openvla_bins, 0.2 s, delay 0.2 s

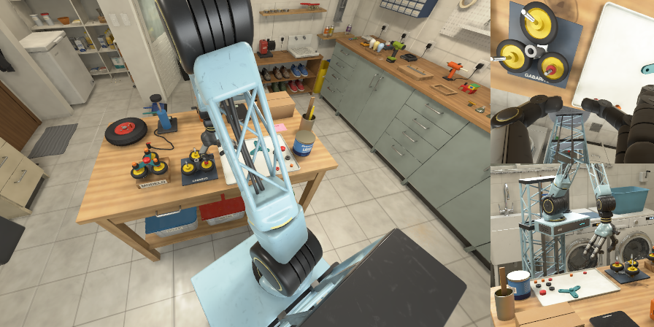R -141 -36 940, -1 65 76, 89 -35 31, 30, tips 0 -28 158, 30 122 160, 0 25 160, -30 124 157. Camera 1711, 0 -65 -76

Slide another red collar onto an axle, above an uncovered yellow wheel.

156 143 135 128 129 130 50 128 128 128 128 127 129 128 128 128 128 128 128
